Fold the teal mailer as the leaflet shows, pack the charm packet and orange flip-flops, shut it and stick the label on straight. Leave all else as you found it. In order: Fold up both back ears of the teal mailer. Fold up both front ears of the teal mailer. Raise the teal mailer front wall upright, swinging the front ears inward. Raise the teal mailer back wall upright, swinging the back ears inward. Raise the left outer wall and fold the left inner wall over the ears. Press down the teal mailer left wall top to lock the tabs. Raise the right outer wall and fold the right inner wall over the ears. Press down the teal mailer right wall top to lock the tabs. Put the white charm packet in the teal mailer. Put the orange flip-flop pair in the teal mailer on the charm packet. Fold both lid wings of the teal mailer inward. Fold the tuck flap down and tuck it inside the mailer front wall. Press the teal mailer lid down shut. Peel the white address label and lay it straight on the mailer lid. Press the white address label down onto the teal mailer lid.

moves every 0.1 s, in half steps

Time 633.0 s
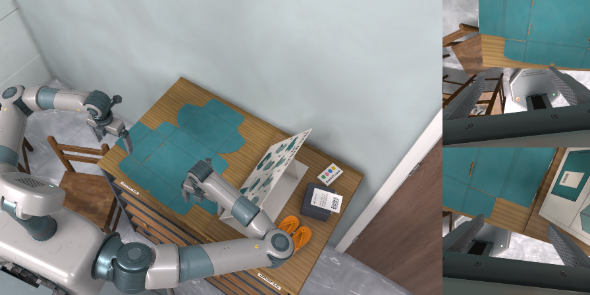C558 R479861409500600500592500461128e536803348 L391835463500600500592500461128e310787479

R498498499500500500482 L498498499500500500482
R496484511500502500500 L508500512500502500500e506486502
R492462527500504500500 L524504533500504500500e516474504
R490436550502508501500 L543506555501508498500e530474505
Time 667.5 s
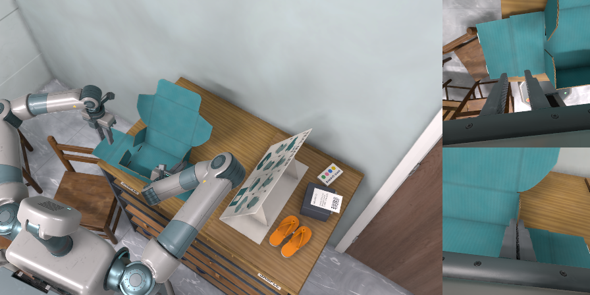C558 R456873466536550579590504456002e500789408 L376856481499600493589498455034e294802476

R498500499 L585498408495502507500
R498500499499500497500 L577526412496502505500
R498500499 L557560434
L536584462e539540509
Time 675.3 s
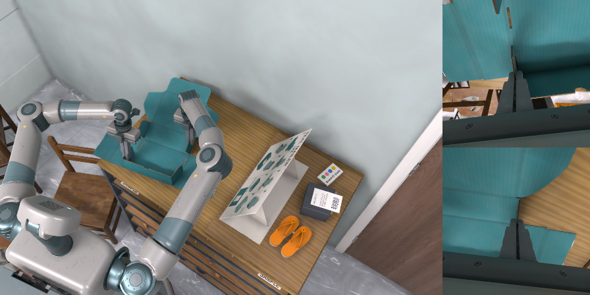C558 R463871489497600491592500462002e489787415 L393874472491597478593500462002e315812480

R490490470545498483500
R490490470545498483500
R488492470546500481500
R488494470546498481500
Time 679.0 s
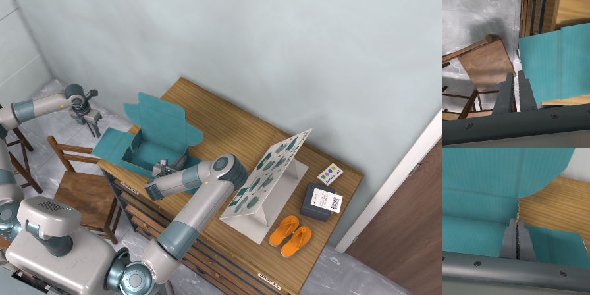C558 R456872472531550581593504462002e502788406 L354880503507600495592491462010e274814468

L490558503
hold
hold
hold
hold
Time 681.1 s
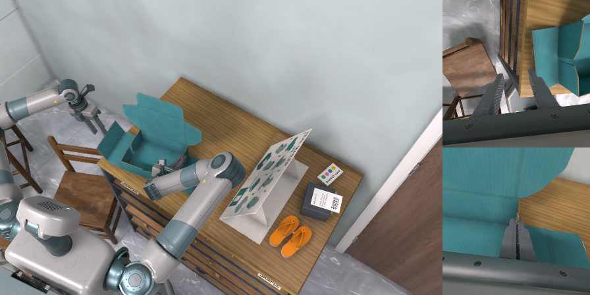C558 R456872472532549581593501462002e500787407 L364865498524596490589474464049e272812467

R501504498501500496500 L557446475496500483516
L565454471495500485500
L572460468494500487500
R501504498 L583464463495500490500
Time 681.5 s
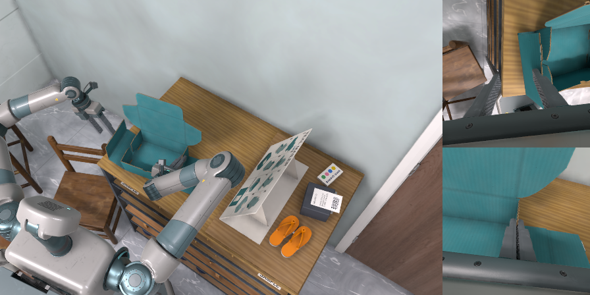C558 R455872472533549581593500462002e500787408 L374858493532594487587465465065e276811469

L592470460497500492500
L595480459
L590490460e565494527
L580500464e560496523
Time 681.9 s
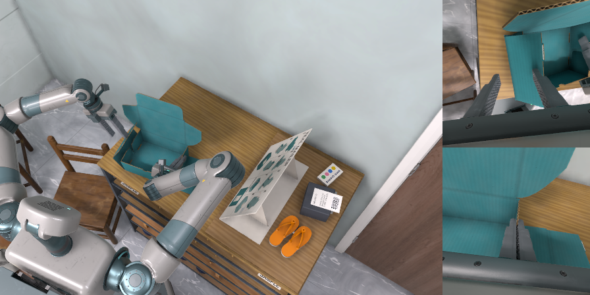C558 R455872472533549581593500462002e499787408 L389855487534593486586463465065e285810473

L570512469501500498504e557498520
L559528474
L547538477500500500506
L537544482500500504500
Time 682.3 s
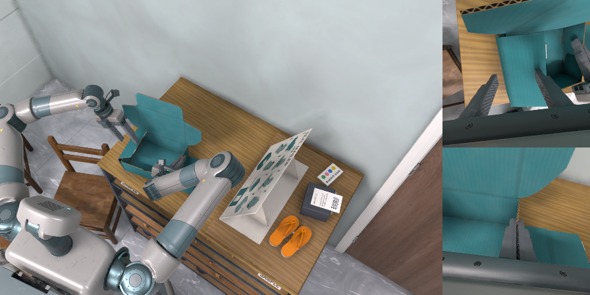C558 R455872472533549581593500462002e499787408 L399859483535593486586462465075e293810476

L529544485503502508500
L524536488502502505500
L520526488502502501489
L514520492500500500500
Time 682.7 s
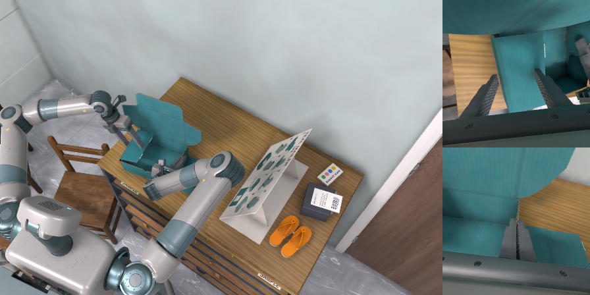C558 R455872472533549581593500462002e499787408 L403865482533594487586465464064e297813477

L509522493501500503500
L506528496503500508500
L503532497506500513496
L498534499508500518500
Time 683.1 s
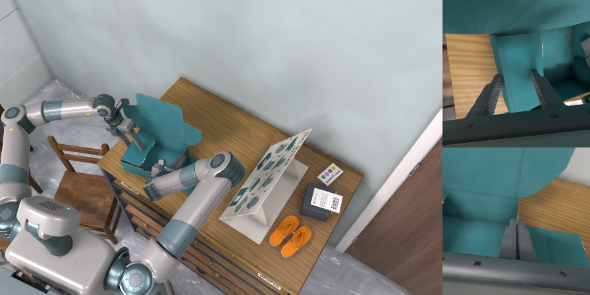C558 R455872472533549581593500462002e499787408 L404869481530595488588468464060e300814478

L496534499508500523495
L496534500511500528500
L496538500512500530494
L495538502512500530500
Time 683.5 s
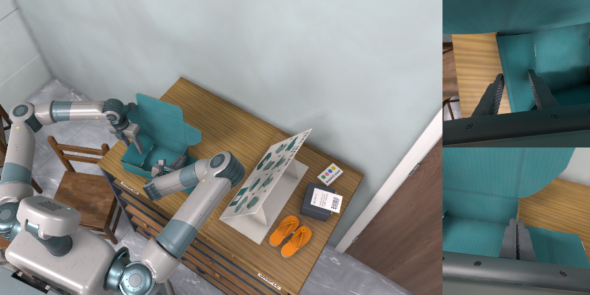C558 R455872472533549581593500462002e499787408 L403875482514599494592485463049e307813479

L496544500511500528497
L494544500510500523500
L496542499508500518500
L496534500
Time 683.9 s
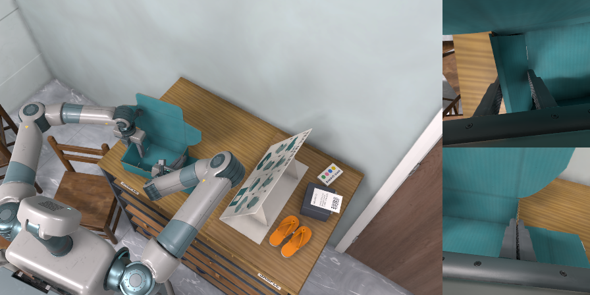C558 R455872472533549581593500462002e499787408 L402881482502600499593497462047e316813480

L496524500502500505497
L490514503
L486508503500500500482
L483500504500500496500
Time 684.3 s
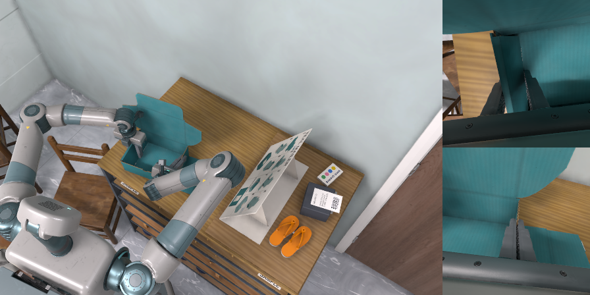C558 R456872472533549581593500462002e499787408 L401885482501600499593499462031e316814480

L483498504497500490490
L483498504498500493490
L486498503499500497490
L490498503502500505490
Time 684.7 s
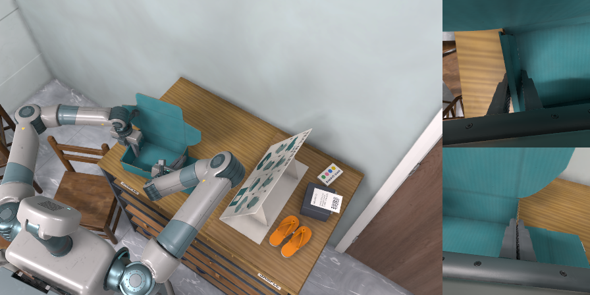C558 R455872471532549581593500463002e499787408 L399884483505600498592494462019e311815479

L495498502505500510490
L497498501506500511491
L500498500503500508492
L501498498503500503494
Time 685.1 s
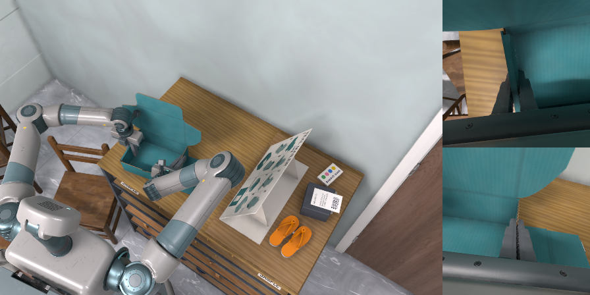C558 R455872471533549581593500462002e499787408 L398884483500600500593500462009e313814480

L503498499502500501495
L503498499500500500500
hold
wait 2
R499504502501502498507 L503498497500500500507
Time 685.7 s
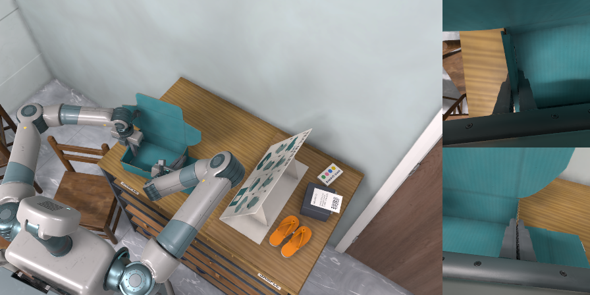C558 R455872471533549581593500462002e499787408 L398884483500600500593500462009e313814480

R497504503501502498510
R492504503
R491496501
R489464489497500501500
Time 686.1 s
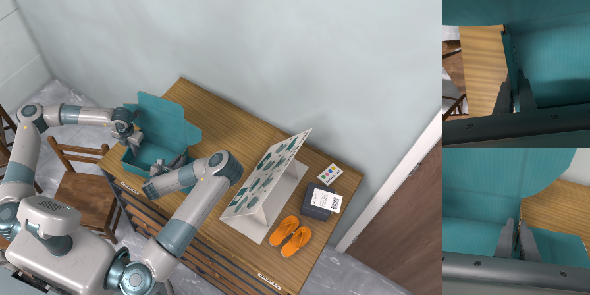C558 R454872472533549581592500462012e498787409 L398884483500600500593500462009e313814480

R485430477495500502500
R472402468492500503500
R452402464492500503518
R421428465490500503500e444432511 L501498498
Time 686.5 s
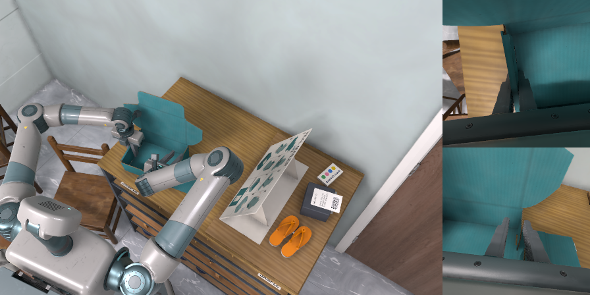C558 R449858467532553579593500462030e497776406 L399884483500600500593500462009e314814480

R394462470490500503500e413458542 Le504494501
R377486474490500503500e394478558
R369496478490500505500
R367500477490500505500
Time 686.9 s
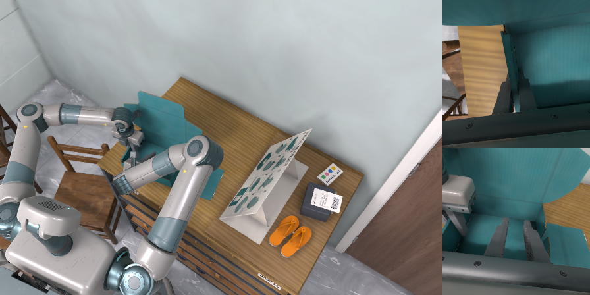C558 R429855463531558576593500462030e482771413 L399884483500600500593500462009e314813480

R368502481
R370506493494500504500
R374512510495498502500
R386516525
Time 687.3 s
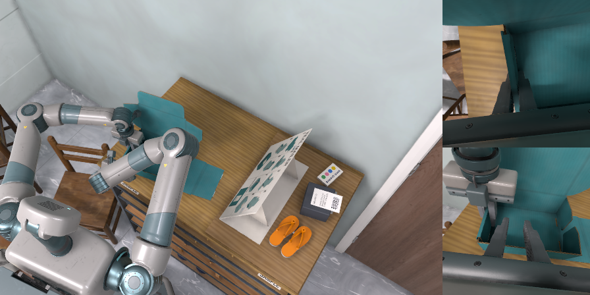C558 R408857463530561573593500462030e462772422 L398884483500600500593500462009e314813480

R404518532
R437522529
R471526521
R494530510
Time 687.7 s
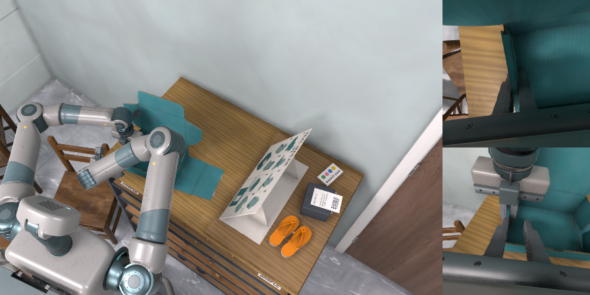C558 R397861468530562573593499462030e451776426 L398884483500600500593500462009e314813480

R501530503
R503530499
R501532496
R502538494 L501498498500500500507
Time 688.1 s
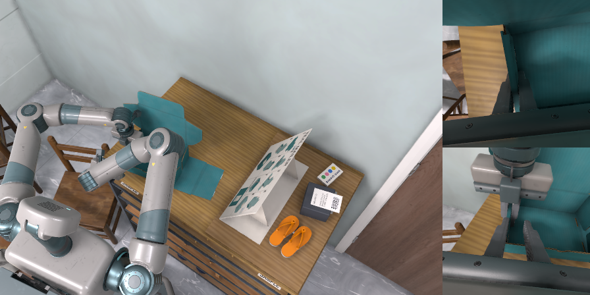C558 R397862469529559575593501463030e450779427 L398884483500600500593500462009e314813480

R504540495
hold
R504540495
hold
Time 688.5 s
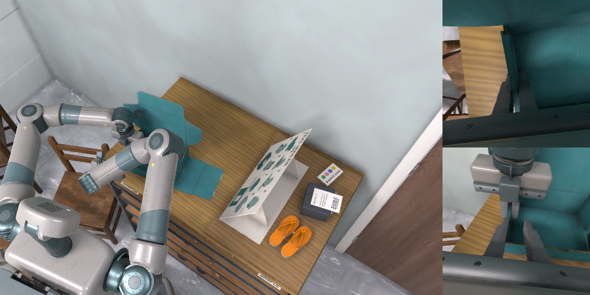C558 R397862469529557576593503462030e449780428 L398884483500600500593500462009e314813480

hold
hold
hold
hold
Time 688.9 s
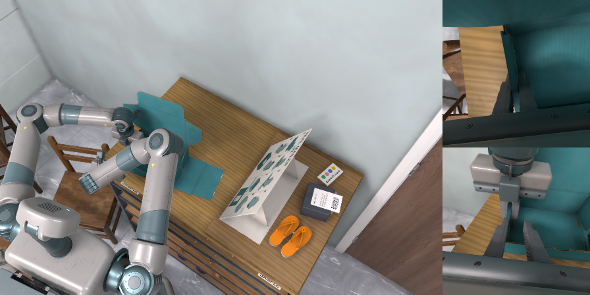C558 R397863469529557577593503463031e449780428 L398884483500600500593500462009e314814480

hold
hold
hold
R507512494 L501498498501500498490
R512488492
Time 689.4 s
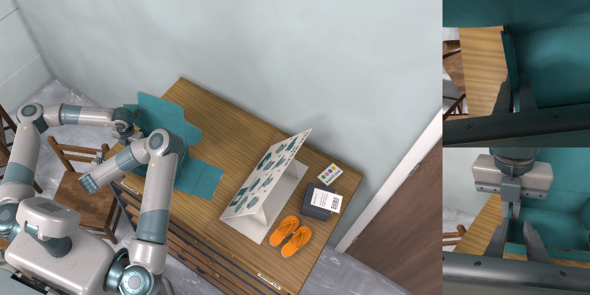C558 R397863468528558577593503463030e449780428 L398884483500600500593500462009e314813480

R541474477
R575464462490500498480
R605468450489500502500
R619480452482500508500
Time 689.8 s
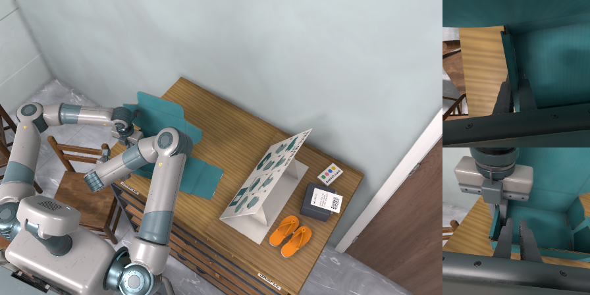C558 R406858464529562573593500463010e460774423 L398884484500600500593500462009e314813480

R627496459476500512500
R631502467472500513500e672486414
R632506469471500515500e669492400 L496500499
R630508468471500515500e662500391 L491500501
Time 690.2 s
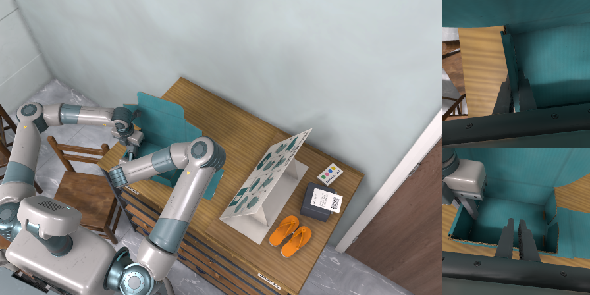C558 R427858459524574563593501463010e487771410 L398884483500600500593500462009e313813480

R630508468471500515500e653506381 L487500501500500500500
R629508470471498515500e640512376 L486500503
R629508472471498515500e626516373 L485498505
R629508472471498515500e610520375 L485498505
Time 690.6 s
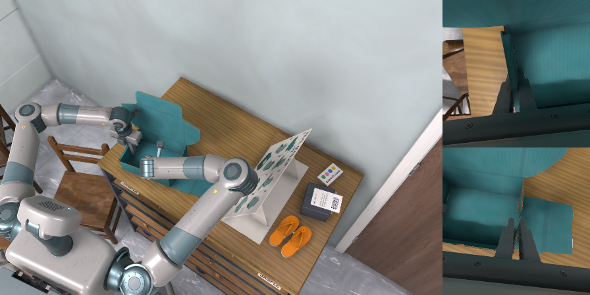C558 R449860454516585550593503464010e511772390 L396884484500600500593500462009e311813480

R629508472471500515500e595526382 L486498503
R629506472471500515500e578526391 L486498503
R629508472471500515500e566530401
R627510472471498515500e555534414
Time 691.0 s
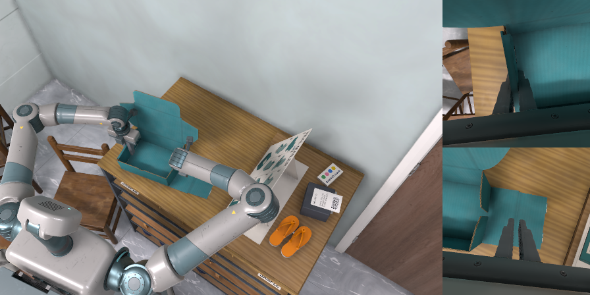C558 R470861450509593535593505463010e525776371 L394884485500600500593500462009e309813479

R618528472468498516500e541540439 L496500499499500497500
R604550474468498516500e528544466 L498498499498500495500
R576582480468498516500 L498498499497500492500
R549600484471498515500 L498498499497500490500
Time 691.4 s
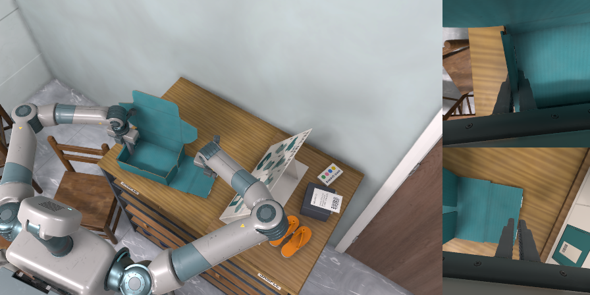C558 R488868446499598518593508463010e531783362 L394884485502600499593498462009e308814479

R528604489474498511500
R516592491477500508500
R511560494 L498498499499500497500
R504530495493500502500
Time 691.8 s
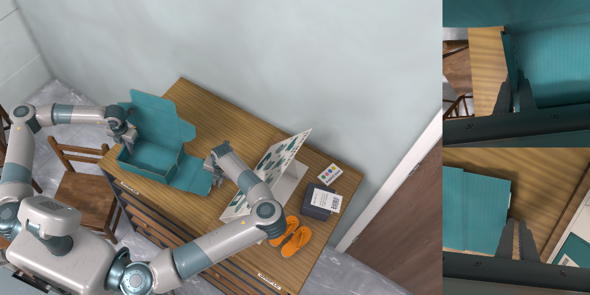C558 R492884444492600504592508463010e532792367 L394884485505600498593495462009e306814479

hold
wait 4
R498498499 L498500499
hold
L496500499
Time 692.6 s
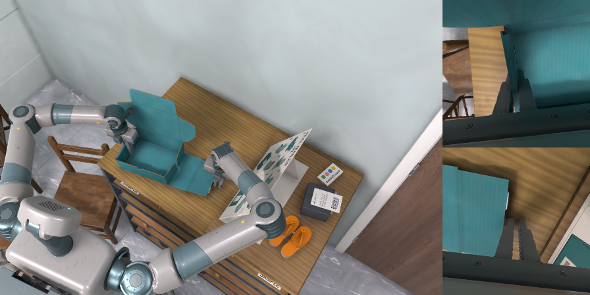C558 R492885444493600503592508463010e531792368 L394884485505600498592495462009e306814479

R498498499
hold
hold
R486496503500500506500
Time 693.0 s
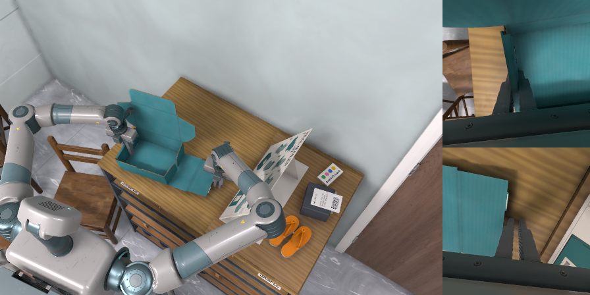C558 R492885444492600503592508463010e531792368 L394884485505600498592495462009e305814479

R476492506501500513500
R473478509502502516500
R478462507503502514500e500490496
R477444508504500512500
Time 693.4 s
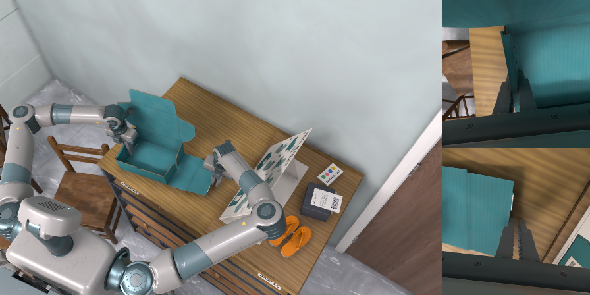C558 R489882445485599504591516462009e532793367 L393884485505600498593495462009e305814479

R472436511506500511500 L501500498502500501500
R465430514506500511500
R458426516508500512521 L503502497503502499500
R456426515508500514500 L503502497503502499500
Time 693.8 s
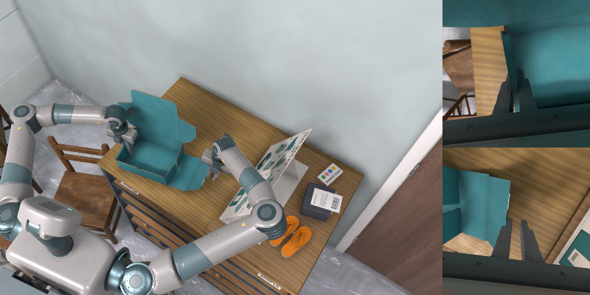C558 R484871448479597508590522463029e532789366 L393884486502600499593498462009e306814479

R453428516509500514534
R450436517508500514500 L503502497503500497500
R445444522508500514516e491484514 L503504497505500498500
R435452524508500514500 L503504497504500500500
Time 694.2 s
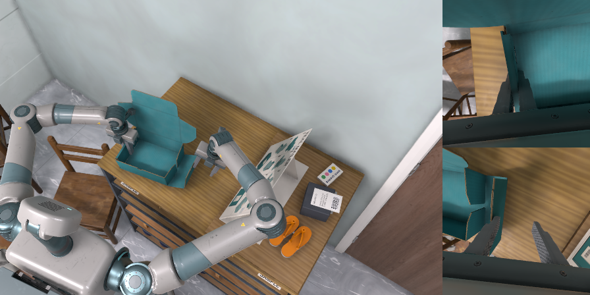C558 R476861451471595512588531465066e531787366 L393884486502600500593498462009e307814479

R427458528506500513500
R417464532505500510500
R407470535503500510500e470488557
R405482536e463484563
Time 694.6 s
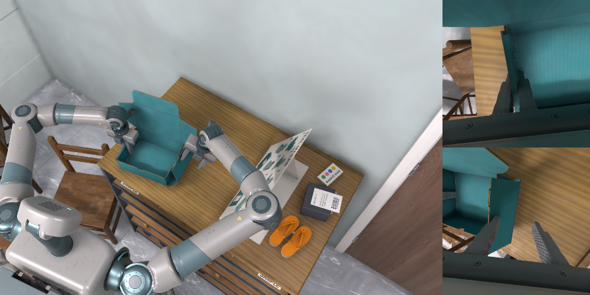C558 R463855456466593514586537465066e528784372 L393884486501600500593500462009e308813479

R410490534
R419502531
R430512527502500501504
R440526522
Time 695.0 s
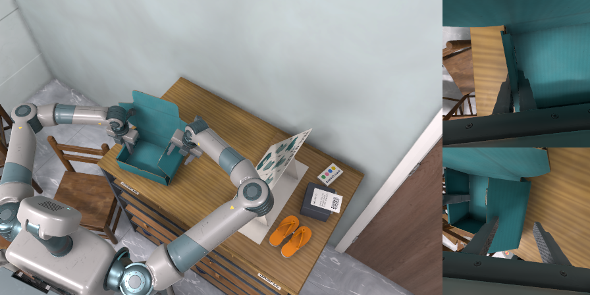C558 R450855462465593514586538465070e522782381 L393884486501600501593499462009e308813479

R452538518501500498504
R463546514498500495500
R470546510497500492500e471504542
R476534508498500495500
